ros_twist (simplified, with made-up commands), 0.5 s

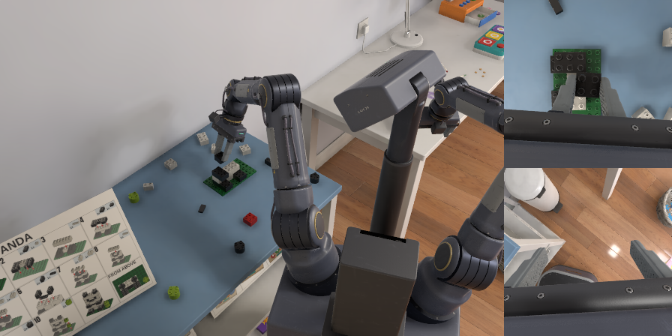R 509 -82 219, 37 13 -92, 33 -95 -1, 110. L 376 532 102, -34 22 -91, 52 85 1, 30. Base. Camera -766 27 1193, 69 24 -68, 30 -95 -3

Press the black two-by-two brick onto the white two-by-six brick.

right_twist: {linear: {x: -0.001, y: -0.001, z: 0.000}, angular: {x: 0.00, y: 0.00, z: 0.00}}
right_gripper: {position: 0.110}
left_twist: {linear: {x: -0.010, y: -0.023, z: -0.006}, angular: {x: -0.01, y: 0.01, z: 0.13}}
left_gripper: {position: 0.000}
cmd_vel: {linear: {x: 0.000, y: 0.000}, angular: {z: 0.000}}
